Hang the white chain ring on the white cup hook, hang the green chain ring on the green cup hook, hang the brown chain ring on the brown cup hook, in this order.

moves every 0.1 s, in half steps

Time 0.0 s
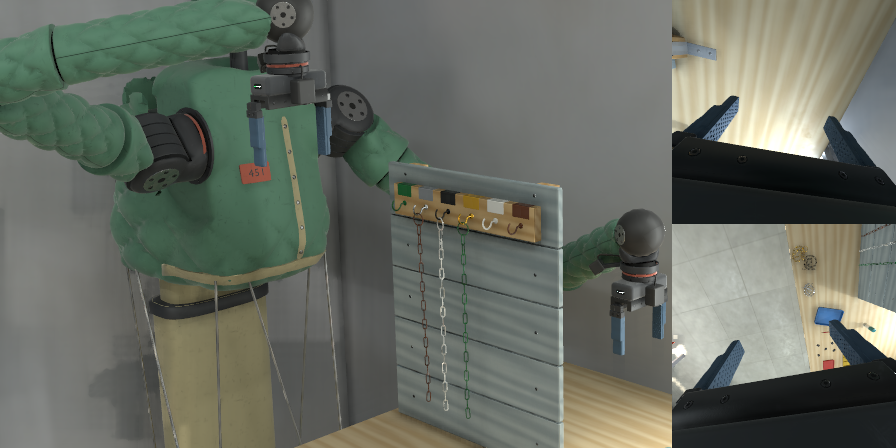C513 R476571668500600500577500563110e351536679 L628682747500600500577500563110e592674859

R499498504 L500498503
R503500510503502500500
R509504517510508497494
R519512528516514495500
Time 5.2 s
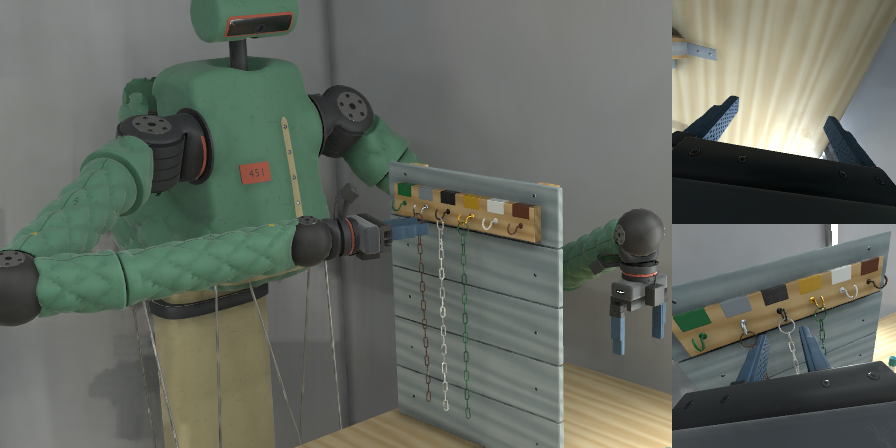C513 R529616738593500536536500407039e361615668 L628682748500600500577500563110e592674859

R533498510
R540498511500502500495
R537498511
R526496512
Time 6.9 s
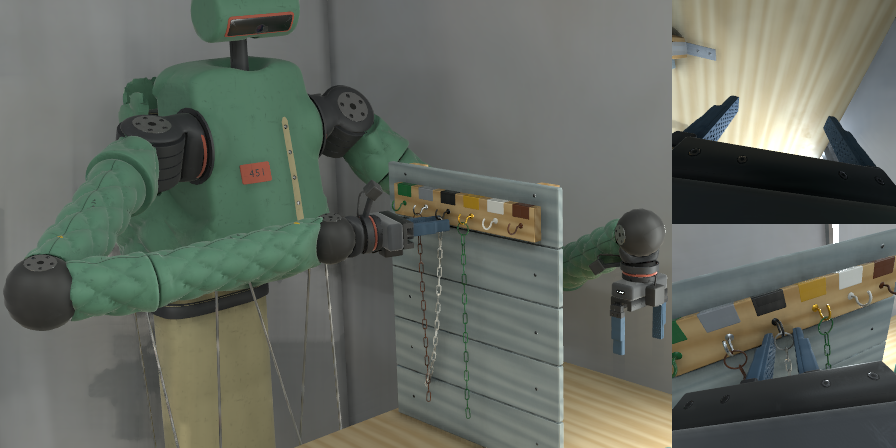C513 R538616740594500535535500406024e374616666 L628682748500600500577500563110e592674859

hold
hold
hold
hold
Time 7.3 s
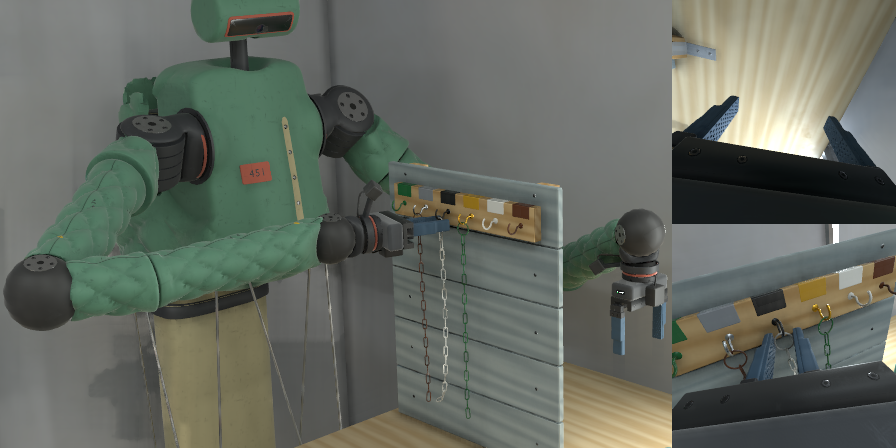C513 R538616740594500535535500406024e374616666 L628682748500600500577500563110e592674859

hold
hold
hold
hold
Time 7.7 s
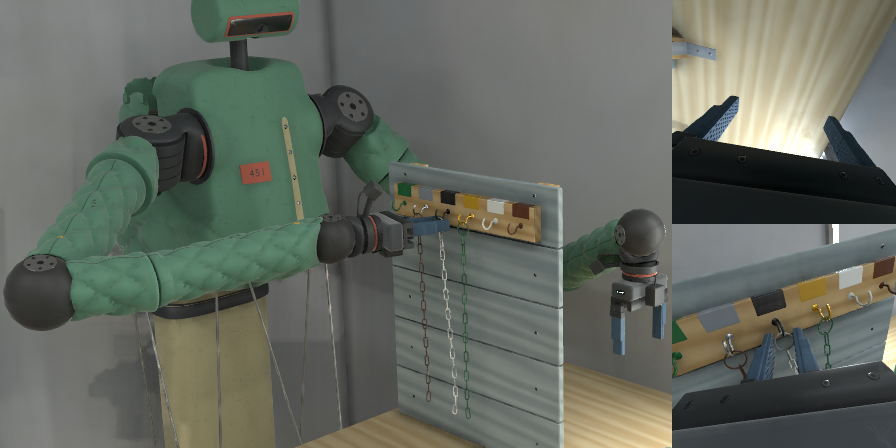C513 R538616740594500535535500406024e374616666 L628682748500600500577500563110e592674859

hold
hold
hold
hold
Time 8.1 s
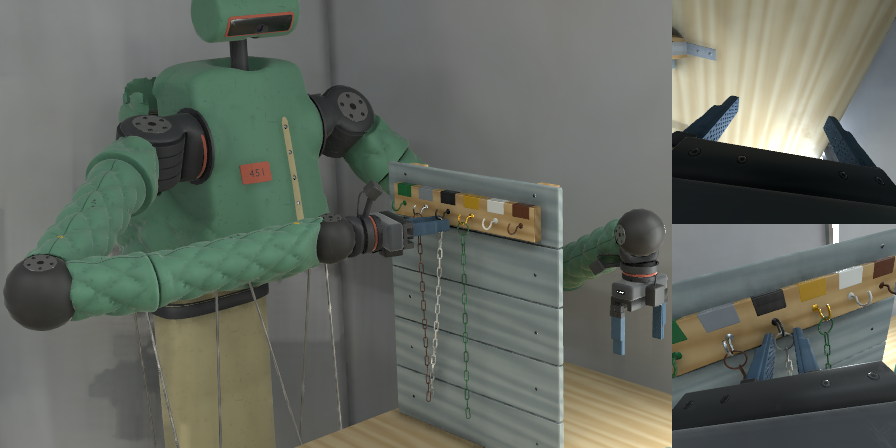C513 R538616740594500535535500406024e374616666 L628682748500600500577500563110e592674859

hold
hold
hold
hold
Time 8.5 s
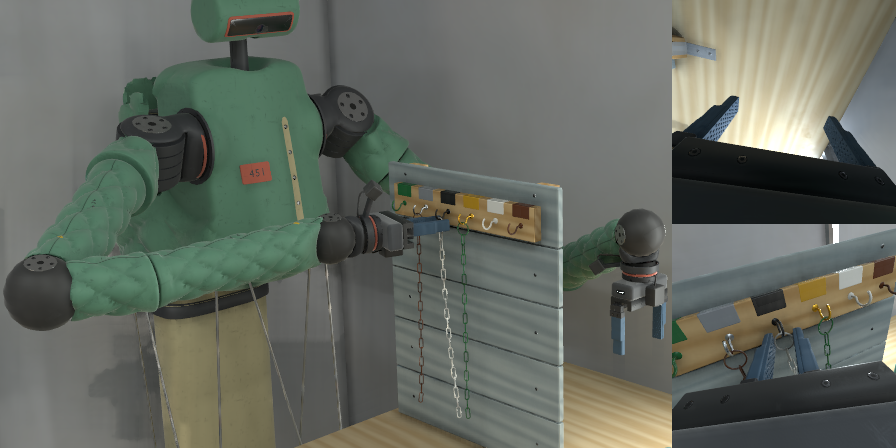C513 R538616740594500535535500406024e374616666 L628682748500600500577500563110e592674859

hold
R498498503498494503500
R498496503495488509500
R496496502493484512500
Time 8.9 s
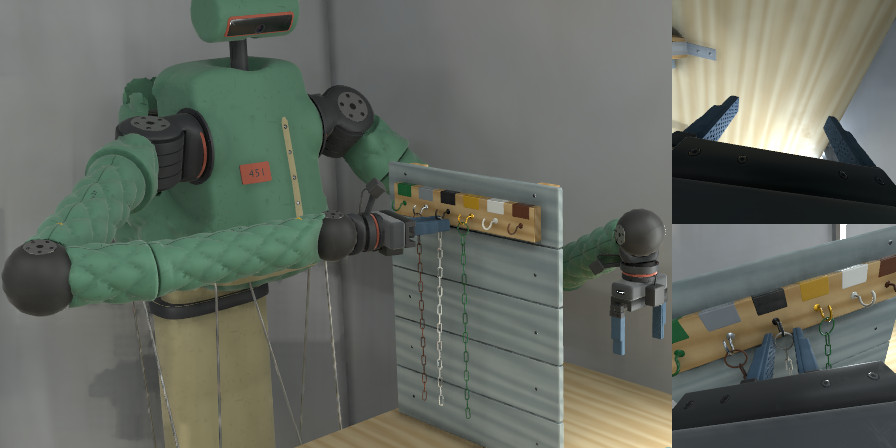C513 R538616740592503539539500408024e374610664 L628682748500600500577500563110e592674859

R498494503492482514500
R498492503492480514500
R498492503492478514500
R496494502491478515500
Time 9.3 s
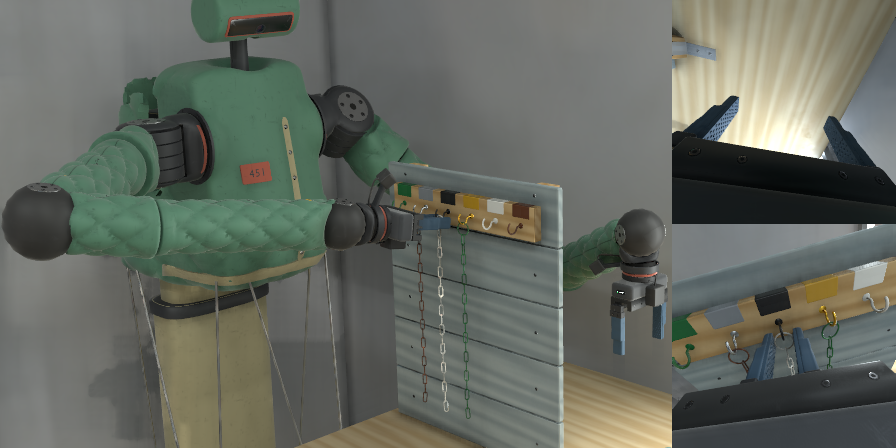C513 R538615741583516553554499416024e378587662 L628682748500600500577500563110e592674859

R496494502489480517500e537390501
R496494502487484520500e536388505
R496494502484488523500
R496494502482492524500e545372520
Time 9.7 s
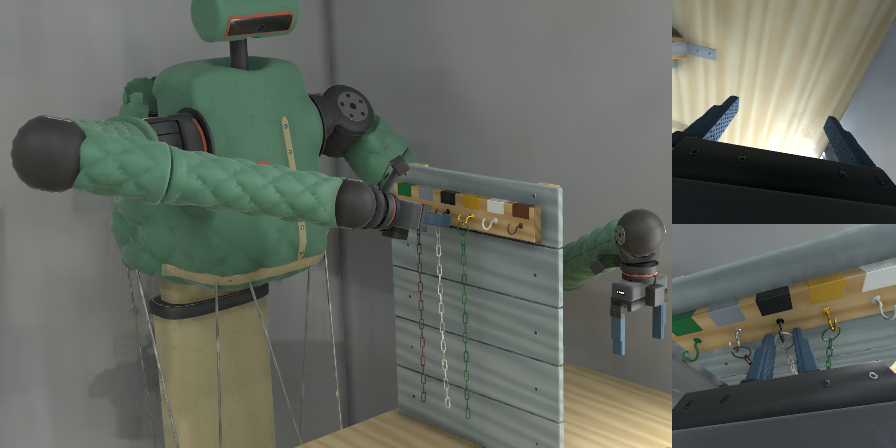C513 R537614740574533559563500422024e384561663 L628682747500600500577500563110e592674859

R496494502480496525500e546372528
R497494500478500526500e552368538
R497494500475500529500e557362547
R494494501474500530500
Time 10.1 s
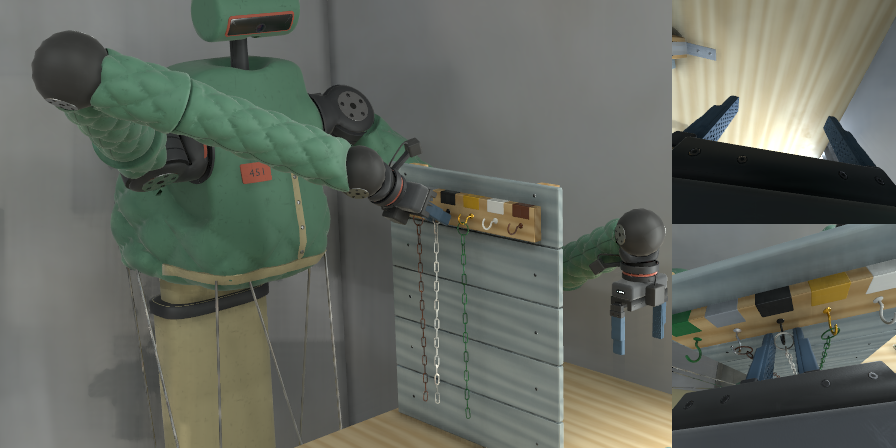C513 R537614740564556553563500423024e392532672 L628682748500600500577500563110e592673859

R496492499475500532500
R496488499477500530500
R494486498476500527500
R491484495479500524500
